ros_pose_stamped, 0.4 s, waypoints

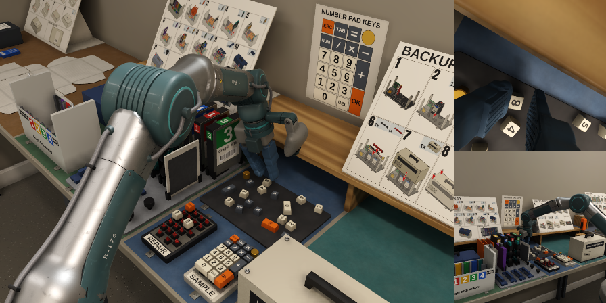R 702 257 40, 22 -16 -96, 29 -93 22, 21. Base. Camera 73 -344 699, 52 64 -57, 78 -63 0
pose: {position: {x: 0.7021, y: 0.2572, z: 0.0404}, orientation: {x: 0.978, y: 0.156, z: 0.096, w: 0.099}}
gripper: {position: 0.0205}
base: {forward: 0.0000, left: 0.0000, turn_left: 0.000}

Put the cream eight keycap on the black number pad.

pose: {position: {x: 0.7010, y: 0.2586, z: 0.0217}, orientation: {x: 0.979, y: 0.155, z: 0.094, w: 0.094}}
base: {forward: 0.0008, left: 0.0004, turn_left: 0.000}
